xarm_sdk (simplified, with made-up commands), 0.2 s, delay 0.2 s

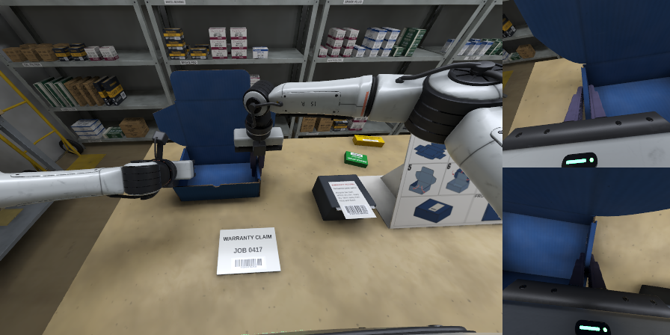R 534 -45 35, 7 0 -100, 1 -100 0, 9. L 582 198 35, 78 0 -63, 1 -100 1, 14. Base. Camera 150 -5 451, 70 -4 -72, -6 -100 0
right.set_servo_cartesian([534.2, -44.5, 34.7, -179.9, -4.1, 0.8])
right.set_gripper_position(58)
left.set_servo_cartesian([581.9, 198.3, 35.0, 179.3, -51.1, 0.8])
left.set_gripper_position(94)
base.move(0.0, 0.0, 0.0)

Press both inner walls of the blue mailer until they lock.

right.set_servo_cartesian([536.2, -52.1, 34.4, -179.9, -4.1, 0.4])
right.set_gripper_position(0)
left.set_servo_cartesian([581.2, 207.1, 11.6, 180.1, -51.1, 0.7])
left.set_gripper_position(75)
